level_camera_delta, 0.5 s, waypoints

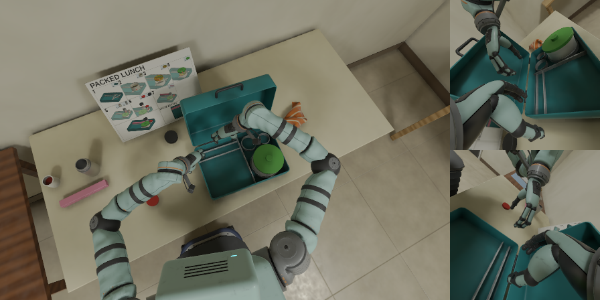R 41 870 334, 1 100 0, -99 1 -11, 51, tips 13 8 105, 17 71 106, 3 72 106. L -69 894 242, 1 100 2, -56 2 -83, 62, tips 12 -2 104, 18 -77 106, 4 -77 105. Base. Camera 1823, 5 95 32, 100 -5 0

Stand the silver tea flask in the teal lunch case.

R328430496501566500527t500486500i500513500m500513500 L307494504499496501504t500502500i500499500m500499500 B500500500
